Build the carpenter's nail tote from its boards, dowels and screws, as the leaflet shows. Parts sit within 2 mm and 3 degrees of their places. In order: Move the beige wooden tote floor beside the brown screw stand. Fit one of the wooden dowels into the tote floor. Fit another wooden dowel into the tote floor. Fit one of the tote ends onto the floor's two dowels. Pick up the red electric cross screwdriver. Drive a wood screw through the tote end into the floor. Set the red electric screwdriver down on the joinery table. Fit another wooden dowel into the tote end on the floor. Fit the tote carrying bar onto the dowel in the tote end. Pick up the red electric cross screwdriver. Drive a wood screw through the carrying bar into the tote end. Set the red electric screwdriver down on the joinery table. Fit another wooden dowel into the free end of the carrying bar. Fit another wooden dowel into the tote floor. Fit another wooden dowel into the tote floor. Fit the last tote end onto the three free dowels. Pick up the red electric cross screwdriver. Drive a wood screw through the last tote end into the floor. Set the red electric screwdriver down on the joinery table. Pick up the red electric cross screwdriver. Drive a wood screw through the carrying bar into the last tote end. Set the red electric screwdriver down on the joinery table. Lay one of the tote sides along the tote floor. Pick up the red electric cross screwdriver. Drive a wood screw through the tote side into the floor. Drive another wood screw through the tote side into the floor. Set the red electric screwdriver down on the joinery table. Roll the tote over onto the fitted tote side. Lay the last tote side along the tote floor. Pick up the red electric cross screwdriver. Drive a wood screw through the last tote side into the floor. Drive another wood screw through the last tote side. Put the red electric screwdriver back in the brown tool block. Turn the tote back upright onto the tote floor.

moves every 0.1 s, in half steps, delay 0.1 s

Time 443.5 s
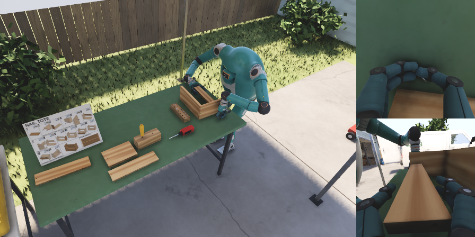C542 R565816691551500414414500449082t500450646i512549647m488549646e566805808 L604834624500600500421500439000t500509630i512496630m488494631e667770584

Lt500497498i500502499m500504497
hold
L500498500
L500492500
L500486500
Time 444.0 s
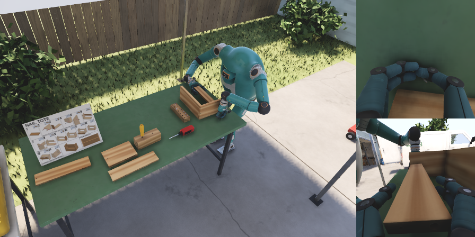C542 R565816691551500414414500449082t500450646i512549647m488549646e566805808 L604833624500600500421500439000t500509629i512497629m488494631e667769584

L500484500
L500484500
L500484500
L500482500
L500478500
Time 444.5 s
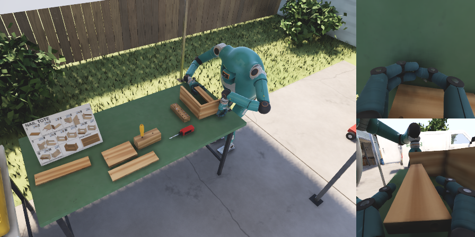C542 R565816691551500414414500449082t500450646i512549647m488549646e566805808 L604828624500600500421500439000t500509629i512497629m488494631e666767583

L500474500
L500472500
L500472500
L500482500
L500494500500500498500
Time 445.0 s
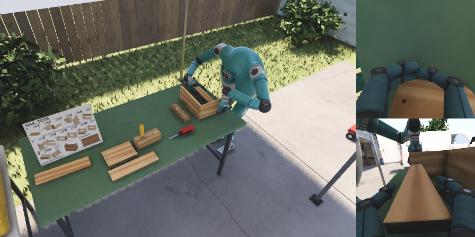C542 R565816691551500414414500449082t500450646i512549647m488549646e566805808 L604822624500600500421500439000t500509629i512497629m488494631e666764582

hold
hold
L500480500
L500458500
L500440500
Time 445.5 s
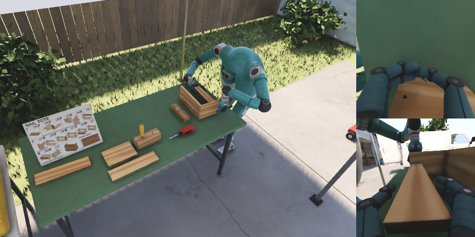C542 R565816691551500414414500449082t500450646i512549647m488549646e566805808 L604817624500600500421500439000t500509629i512497629m488494631e665762582

L500432500
L500428500
L500428500e490458498
L493430503
L485436504
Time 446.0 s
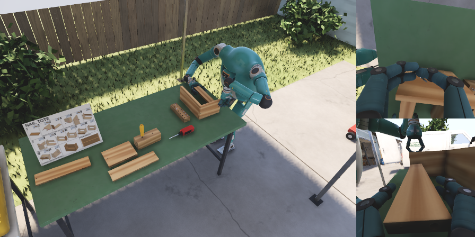C542 R565816691551500414414500449082t500450646i512549647m488549646e566805808 L603798624500600500421500439000t500509629i512497629m488494631e663752581

L479450503506488503500
L475462504513476506500
L471472505517470509500
L467474504519470509500
L462478506519468509500
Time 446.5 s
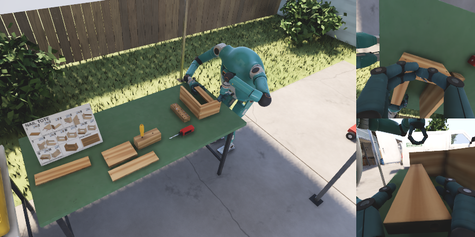C542 R565816691551500414414500449082t500450646i512549647m488549646e566805808 L596788625493599511434504425000t500509629i512497629m488494631e661749581

L460480507519468509500
L460480507519468509500
L460480507519468509500
L458482507521470508500
L459484505524470504500
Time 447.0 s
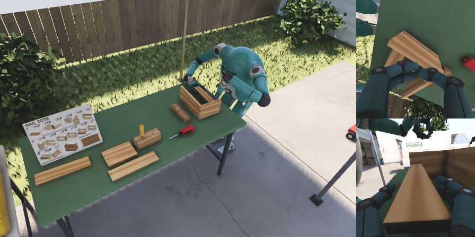C542 R565816691551500414414500449082t500450646i512549647m488549646e566805808 L585782628480595524459514410000t500509629i512497629m488494631e660750582

L461486505524470502500
L460486507524472502500
L460486507524472502500
L460486507524470502500
L458488507524470502500
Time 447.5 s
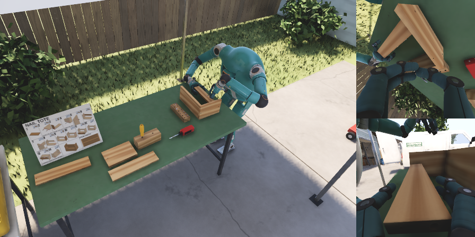C542 R565816691551500414414500449082t500450646i512549647m488549646e566805808 L574778630470587538484535408000t500509629i512497629m488494631e656753582

L458492507524472502500
L460494507526474500500e491510503
L461494505529476499500t500498499m500505497
L460494507529476497500
L462496508527478496500
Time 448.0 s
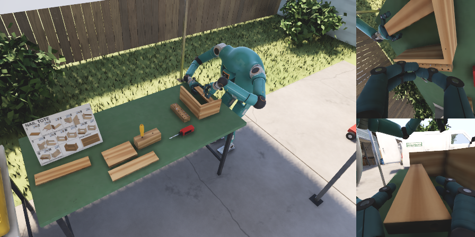C542 R565816691551500414414500449082t500450646i512549647m488549646e566805808 L562776632459576550506557418000t500509629i512497629m488494631e653757583

L477498504516486499500
L492500501
hold
hold
L483500503513490498500
L466502506525480496500
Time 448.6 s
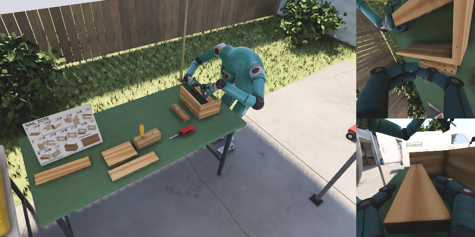C542 R565816691551500414414500449082t500450646i512549647m488549646e566805808 L559776632456572554512564424000t500509629i512497629m488494631e652760584

L458504507529476495500
L458502507529478495500
L460504507532480493500
L458506507534482494500
L458508507534484494500
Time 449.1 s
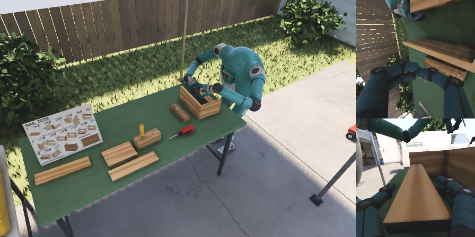C542 R565816691551500414414500449082t500450646i512549647m488549646e566805808 L547776634448558563529581449000t500509629i512497629m488494631e647767586

L458510509532484491500
L458510507532482491500
L460510507534482492500
L460512507534484492500
L458514507534488492500
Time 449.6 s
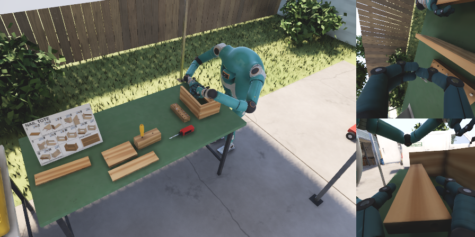C542 R565816691551500414414500449082t500450646i512549647m488549646e566805808 L536779636442542570541589481000t500509629i512497629m488494631e641775591

L458514509534490490500
L458516509534490490500
L458516507534490490500e473524526
L460516507534492490500
L464518508534492490500
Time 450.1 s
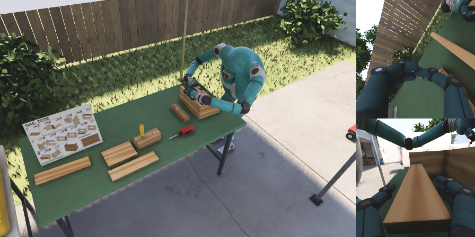C542 R565816691551500414414500449082t500450646i512549647m488549646e566805808 L525782638438524575550586514000t500509629i512497629m488494631e633783598

L468526507534492490500
L473532505526494492500
L477542504515496496500
L486552502506498499500
L494560501
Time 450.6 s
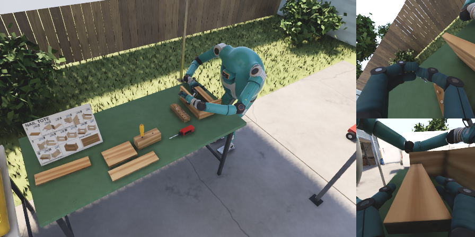C542 R565816691551500414414500449082t500450646i512549647m488549646e566805808 L517791640435510576554577535000t500509629i512497629m488494631e628791607

L500560500
L500554500
L500546500
L500540500
L500536498e497506506
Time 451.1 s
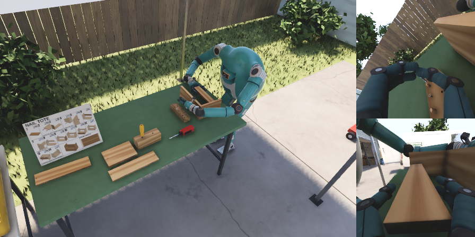C542 R565816691551500414414500449082t500450646i512549647m488549646e566805808 L517805640435510576554576536000t500509629i512497629m488494631e627796611

L500530500
L500518500
hold
L500500500
Lt500498500m500506496
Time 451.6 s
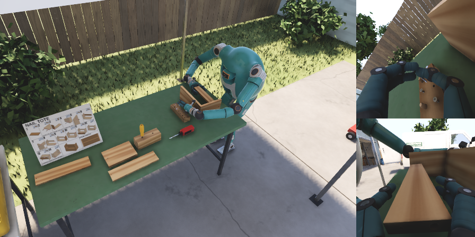C542 R565816691551500414414500449082t500450646i512549647m488549646e566805808 L517810640435510576554577536000t500509629i512497629m488494631e627797612

hold
L502506500500500498500t500497498m500504498
L504512499t500498499i500500501m500502500
L504516499t500499499m500501500
L502514498
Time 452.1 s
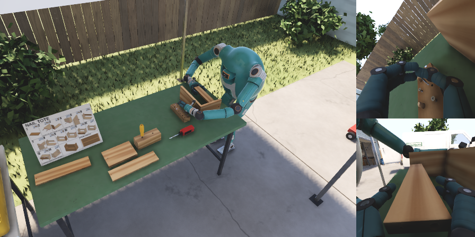C542 R565816691551500414414500449082t500450646i512549647m488549646e566805808 L517812640435511576554576536000t500508629i512497630m488496630e627798613

L502512500t500498499m500502499
L502508500
L500506500
L500502500
hold
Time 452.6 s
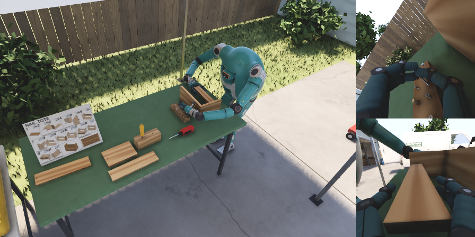C542 R565816691551500414414500449082t500450646i512549647m488549646e566805808 L517815640435510576554576536000t500508629i512497630m488496631e627798613

hold
L500498500
L500494500
L502494502502500502500
L503498505506500503500
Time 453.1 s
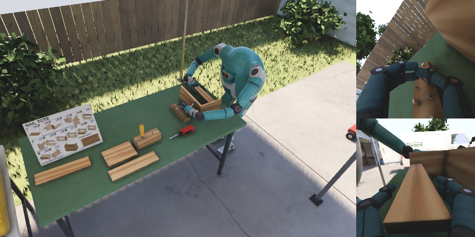C542 R565816691551500414414500449082t500450646i512549647m488549646e566805808 L518814640435510576554576536000t500508629i512497630m488496631e627798613

hold
L502500502
hold
hold
hold
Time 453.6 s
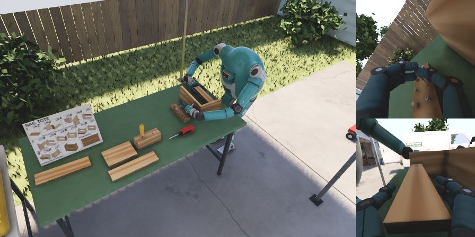C542 R565816691551500414414500449082t500450646i512549647m488549646e566805808 L518814641435508576553576538000t500508629i512497630m488496631e628799614

L498502500
L496504499
L494504499
L496502501
L498502502
L500504500
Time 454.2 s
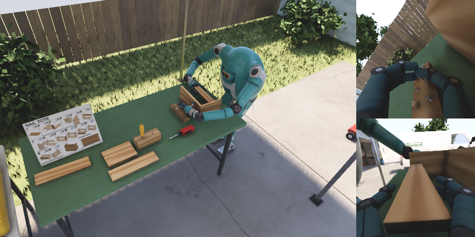C542 R565816691551500414414500449082t500450646i512549647m488549646e566805808 L517814641435508576553576538000t500508629i512497630m488496631e627799615

L500506498
L500508498
hold
hold
Li500502499m500503499
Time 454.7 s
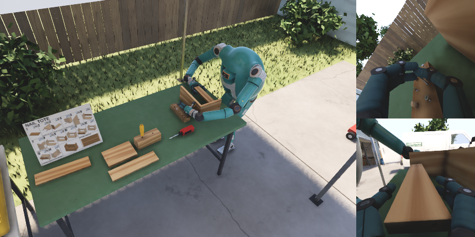C542 R565816691551500414414500449082t500450646i512549647m488549646e566805808 L517815641435508576553576538000t500507629i512497630m488496631e626799615

Lt500498498
Lm500504498
L500504498496500497500
L500504498495500495500
L501504496495500493500
L501504496495500491500
L500506498495500491500
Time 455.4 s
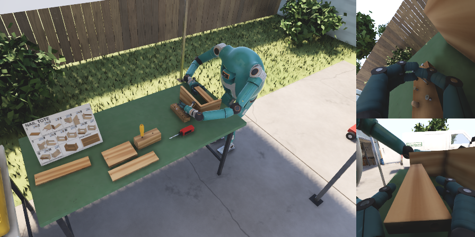C542 R565816691551500414414500449082t500450646i512549647m488549646e566805808 L517815640436512576556575535000t500507629i512497630m488496631e626797613

L500506498495500491500
L502506498495500491500
L503508496495500491500
L500508498495500491500
L500508498495500491500
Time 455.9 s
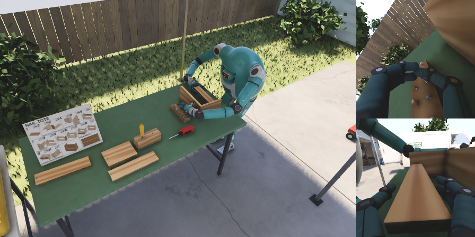C542 R565816691551500414414500449082t500450646i512549647m488549646e566805808 L517815640437520575561572533000t500507629i512497630m488496631e626795611

L500506498493500491500
L500506498493500491500
L500506498495500491500
L500508498495500491500
L500508498495500491500
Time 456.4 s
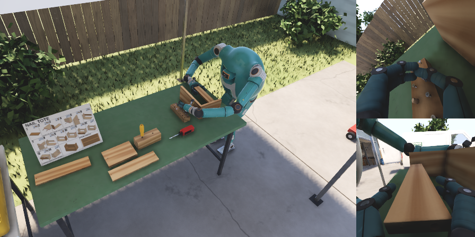C542 R565816691551500414414500449082t500450646i512549647m488549646e566805808 L517815640439527574566569530000t500507629i512497630m488496631e625792609

L502508498495500491500
L503508496495500491500
L503508496495500493500
L502508498497500495500
hold
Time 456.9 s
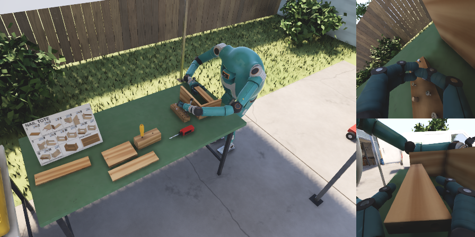C542 R565816691551500414414500449082t500450646i512549647m488549646e566805808 L517816640440534573570566527000t500507629i512497630m488496630e625790608

L502508498498500498500
hold
hold
hold
L500506498t500501499i500498500m500500499
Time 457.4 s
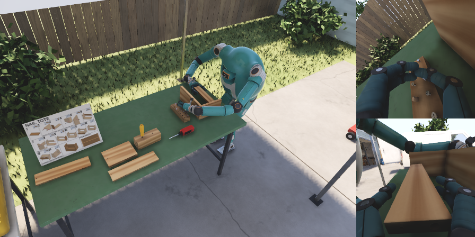C542 R565816691551500414414500449082t500450646i512549647m488549646e566805808 L517816640441535573571565527000t500507629i512497630m488496630e625790608

L500504498t500506500i500492500m500494500
L502502498t500509501i500488501m500490500
L502496500t500509501m500490501
L500492500t500505501
L500492500t500502500
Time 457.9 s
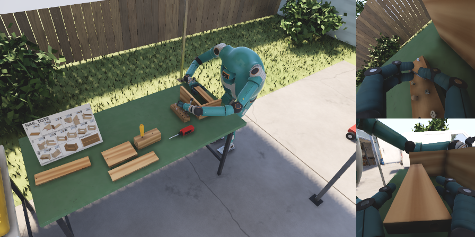C542 R565816691551500414414500449082t500450646i512549647m488549646e566805808 L517815640441535573571565527012t500515630i512487631m488487631e625790607

L500494500
hold
hold
hold
L500488500e499488492
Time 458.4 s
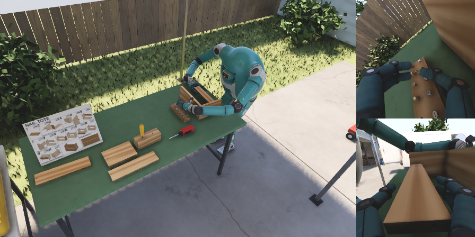C542 R565816691551500414414500449082t500450646i512549647m488549646e566805808 L517814640441535573571565527014t500516629i512485631m488485631e625789607

L500476500
L500470500
L502472500
L500458500
L500446500
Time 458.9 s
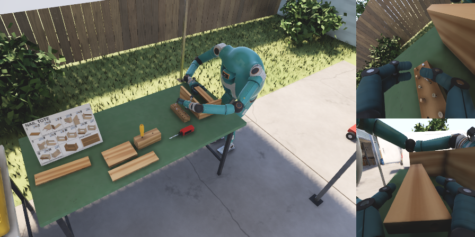C542 R565816691551500414414500449082t500450646i512549647m488549646e566805808 L517806640441535572571565527014t500516629i512485631m488485631e626785604

L500436502
L500430500
L500426500
L502430500e497460483
L500442500e496466485
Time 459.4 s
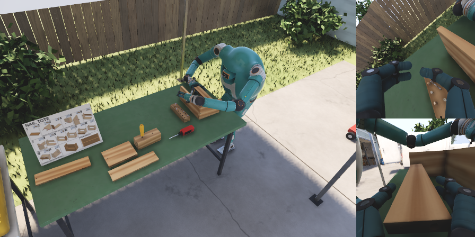C542 R565816691551500414414500449082t500450646i512549647m488549646e566805808 L517787640441535572571565527014t500516629i512485631m488485631e625776600

L500460500
L500482500
hold
hold
hold
hold
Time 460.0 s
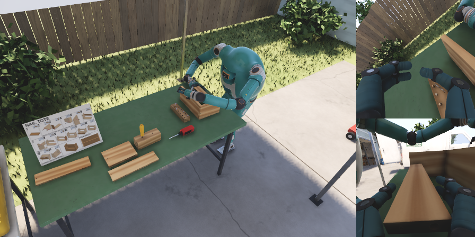C542 R565816691551500414414500449082t500450646i512549647m488549646e566805808 L517782640441535572571565527014t500516629i512485631m488485631e625774599

hold
Lt500506507i500493506m500493506
Lt500525516i500475515m500476515
Lt500542517i500460517m500460517
Lt500547510i500454510m500454510
Lt500534502i500467502m500467502
Lt500520497i500478497m500478497
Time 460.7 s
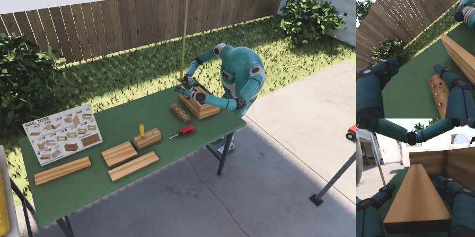C542 R565816691551500414414500449082t500450646i512549647m488549646e566805808 L517782640441535572571565527104t500562648i512441649m488441649e625774599

hold
hold
Li500498500m500498500
R504500503 Lt500501500 B501500500
R511500506 B505500500
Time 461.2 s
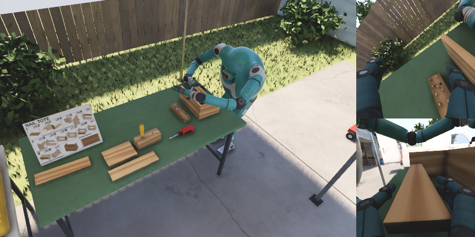C542 R565816691551500414414500449082t500450646i512549647m488549646e566805809 L517782640441535573571565527126t500575645i512426646m488426646e625774599

R517500507 L500500500 B509499500
R519500509 B512499500
R518500511 B512499500
R519500509 B511499500
R517500507 B509499500
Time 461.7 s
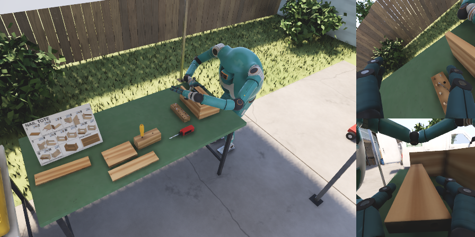C542 R565816691551500414414500449082t500450646i512549647m488549646e564805809 L512782637441535572571565527126t500575646i512426647m488426647e620774596

R511500506 B506500500
hold
hold
hold
hold
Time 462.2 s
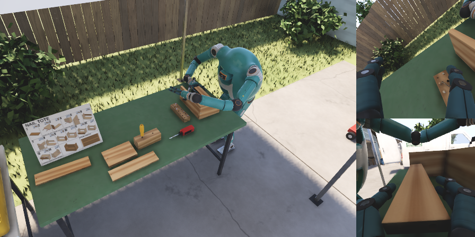C542 R565816691551500414414500449082t500450646i512549647m488549646e564805809 L511782636441535573571565527126t500575646i512426647m488426647e619774595

hold
hold
hold
L505506485490504498500t500498500i500502500m500502500
L508514467480510497500t500490500i500510500m500510500
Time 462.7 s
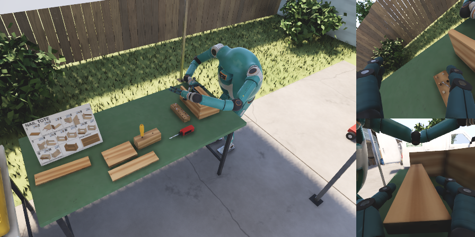C542 R565816691551500414414500449082t500450646i512549647m488549646e564805809 L511782635442537572572565524126t500575646i512426647m488426647e619773595

L509518457472514497500t500488500i500512500m500512500
L510522453468514497500t500489499i500510499m500510499
L512522451466516494500t500492499i500510499m500510499
L512522451466516494500t500494500i500511500m500511500
L510522453468516495500t500494500i500512500m500512500
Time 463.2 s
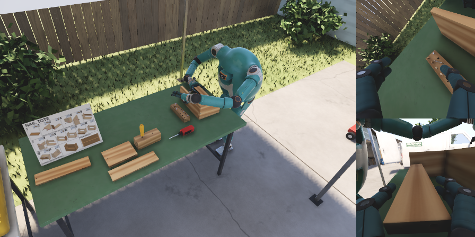C542 R565816691551500414414500449082t500450646i512549647m488549646e564805809 L514788622453559566576565495098t500559645i512444647m488444647e615764595

L510524451468514497500t500494500i500512500m500512500
L510522451466514496500t500493500i500512500m500512500
L512522451466514494500t500493500i500505500m500505500
L512522453468516495500t500492500i500504500m500505500
L512522453468516495500t500491500i500502500m500502500
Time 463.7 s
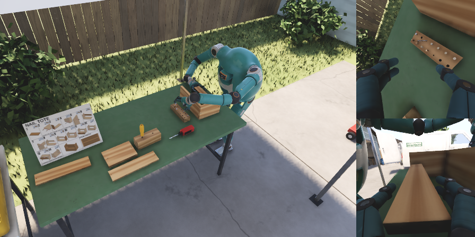C542 R565816691551500414414500449082t500450646i512549647m488549646e564805809 L518795609465578551576556466075t500549646i512457647m488457647e610757597

L510522453468514495500t500498500i500505500m500505500
L510522453466514496500t500485499i500516498m500516498
L512524453466516496500t500497500i500501500m500501500
L512522451468516495500i500496500m500496500
L512522453468516495500e495484503
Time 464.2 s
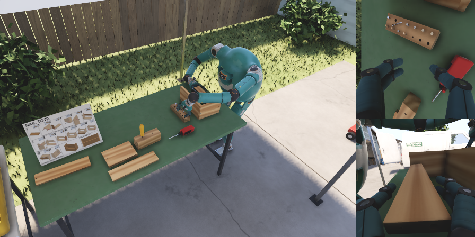C542 R565816691551500414414500449082t500450646i512549647m488549646e564805809 L522802595475592530571538441060t500540645i512463646m488463646e608753599

L512522453466514496500i500496500e501486496
L512524453466514496500
L512524453468516497500
L512524453468516495500
L512524453468514495500
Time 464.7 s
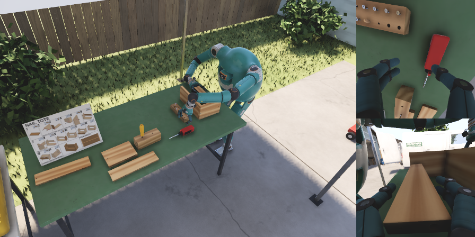C542 R565816691551500414414500449082t500450646i512549647m488549646e564805809 L525808582482598504562515423065t500542646i512459646m488459646e608752598

L511522459472512497500
L510518467476510498500
L505510481486506498500
hold
hold
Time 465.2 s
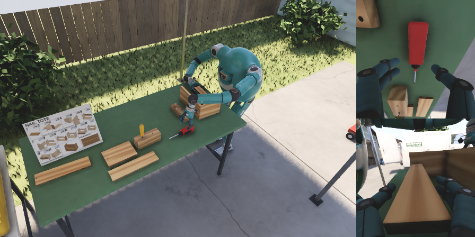C542 R565816691551500414414500449082t500450646i512549647m488549646e564805809 L527812574484598488556500417065t500542646i512459646m488459646e610752597

hold
L500516500
L498532498
L498544498
L496542497
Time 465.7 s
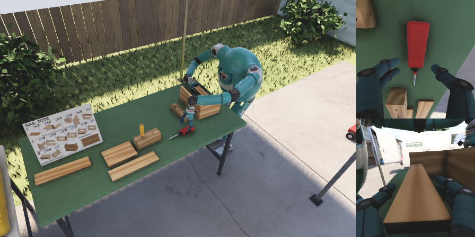C542 R565816691551500414414500449082t500450646i512549647m488549646e564805809 L527817574484598489557500417065t500542646i512459646m488459646e609755598

L498542498
L500538500
L500534502
L500530500
L500518500
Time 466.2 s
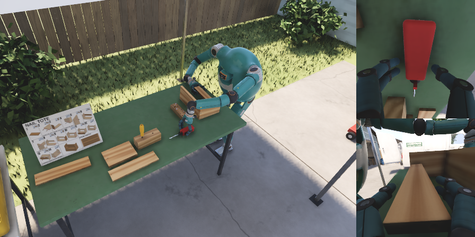C542 R565816691551500414414500449082t500450646i512549647m488549646e564805809 L527827574484598489557500418065t500542646i512459646m488459646e608761600

hold
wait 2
Lt500496500i500504500m500504500
Lt500488500i500512500m500512500
Lt500488500i500512500m500512500
Lt500488500i500512500m500512500
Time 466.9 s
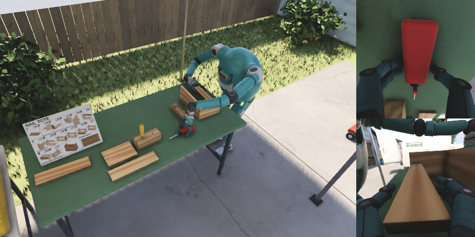C542 R565816691551500414414500449082t500450646i512549647m488549646e564805809 L527828574484598489557500418048t500533646i512468647m488468647e608761600

Lt500488500i500512500m500512500
Lt500495500i500508500m500508500
Lt500489496i500507498m500507498
Lt500473488i500518493m500518493
Lt500460478i500529487m500529487
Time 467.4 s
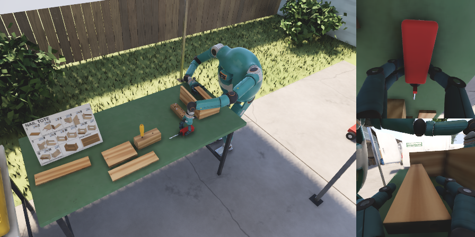C542 R565816691551500414414500449082t500450646i512549647m488549646e564805809 L527828574484598488557500418037t500528645i512474647m488474647e608761600

L500500500t500461479i500530488m500530488
Lt500460479i500532487m500532487
hold
hold
L500482500
L500462502
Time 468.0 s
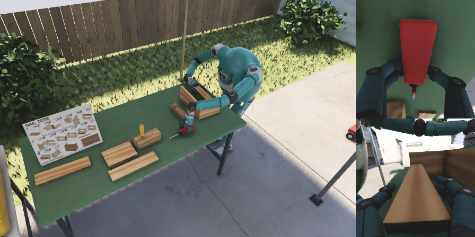C542 R565816691551500414414500449082t500450646i512549647m488549646e564805809 L527827574484598489556500417035t500526645i512474646m488474646e608761599

L498446502e501466492
L499444504502500500500
L498452510508494501500
L497462516515486507500
L494468521521480510500
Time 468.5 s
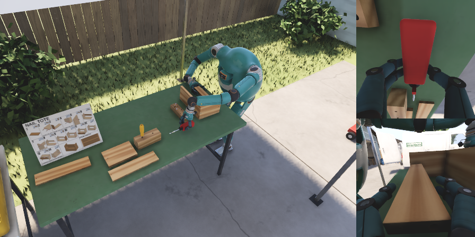C542 R565816691551500414414500449082t500450646i512549647m488549646e564805809 L526815576482598493560506420035t500526645i512474646m488474646e609754597

L495472528523476510500
L494476534524476512500
L495476532524476512500
L493476531524476512500
L493474531526476513500
